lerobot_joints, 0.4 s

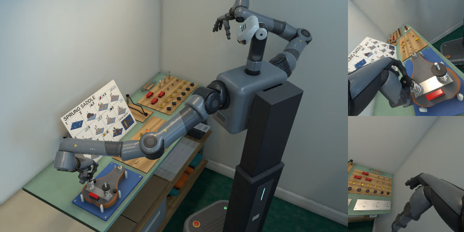R joints 61 87 -32 123 80 -85 53, 550 -254 501, 0 0 -100, 100 0 0, 96, tips 17 -13 122, 29 106 123, 6 107 125, -18 107 121. L joints -16 65 30 54 100 -95 -102, 250 704 133, 0 -1 -100, -60 80 -1, 17, tips 17 -23 108, 26 -69 109, 6 -45 65, -13 -42 58. Torso joints 759. Base. Camera -789 953 1287, 65 -44 -62, -54 -84 3
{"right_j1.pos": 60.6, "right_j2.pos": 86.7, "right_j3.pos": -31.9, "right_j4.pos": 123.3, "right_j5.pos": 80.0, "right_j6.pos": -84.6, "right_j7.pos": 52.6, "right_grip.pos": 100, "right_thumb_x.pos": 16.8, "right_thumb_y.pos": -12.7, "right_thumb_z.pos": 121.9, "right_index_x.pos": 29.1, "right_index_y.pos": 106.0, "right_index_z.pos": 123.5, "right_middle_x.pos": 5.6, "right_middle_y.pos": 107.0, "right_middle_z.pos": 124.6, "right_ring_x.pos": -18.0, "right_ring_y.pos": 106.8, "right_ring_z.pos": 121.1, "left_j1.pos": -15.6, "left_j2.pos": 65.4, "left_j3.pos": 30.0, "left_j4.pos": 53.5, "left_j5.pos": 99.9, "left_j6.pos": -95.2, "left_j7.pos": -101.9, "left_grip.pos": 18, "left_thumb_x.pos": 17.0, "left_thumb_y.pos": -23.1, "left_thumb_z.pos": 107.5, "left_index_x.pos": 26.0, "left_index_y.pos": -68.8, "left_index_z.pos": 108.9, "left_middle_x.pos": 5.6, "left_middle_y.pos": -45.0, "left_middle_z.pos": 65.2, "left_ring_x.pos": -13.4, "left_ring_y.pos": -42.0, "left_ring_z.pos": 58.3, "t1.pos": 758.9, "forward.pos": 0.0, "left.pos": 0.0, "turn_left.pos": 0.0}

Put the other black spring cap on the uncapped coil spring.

{"right_j1.pos": 60.6, "right_j2.pos": 86.8, "right_j3.pos": -31.8, "right_j4.pos": 123.4, "right_j5.pos": 80.0, "right_j6.pos": -84.6, "right_j7.pos": 52.6, "right_grip.pos": 100, "right_thumb_x.pos": 16.8, "right_thumb_y.pos": -12.7, "right_thumb_z.pos": 121.9, "right_index_x.pos": 29.1, "right_index_y.pos": 105.9, "right_index_z.pos": 123.5, "right_middle_x.pos": 5.6, "right_middle_y.pos": 107.0, "right_middle_z.pos": 124.6, "right_ring_x.pos": -18.0, "right_ring_y.pos": 106.8, "right_ring_z.pos": 121.1, "left_j1.pos": -12.0, "left_j2.pos": 64.3, "left_j3.pos": 27.3, "left_j4.pos": 49.2, "left_j5.pos": 97.9, "left_j6.pos": -94.2, "left_j7.pos": -104.9, "left_grip.pos": 15, "left_thumb_x.pos": 18.0, "left_thumb_y.pos": -24.1, "left_thumb_z.pos": 106.5, "left_index_x.pos": 26.0, "left_index_y.pos": -65.8, "left_index_z.pos": 107.9, "left_middle_x.pos": 5.6, "left_middle_y.pos": -45.0, "left_middle_z.pos": 64.8, "left_ring_x.pos": -13.6, "left_ring_y.pos": -41.9, "left_ring_z.pos": 58.4, "t1.pos": 758.9, "forward.pos": 0.0, "left.pos": 0.1, "turn_left.pos": 0.0}
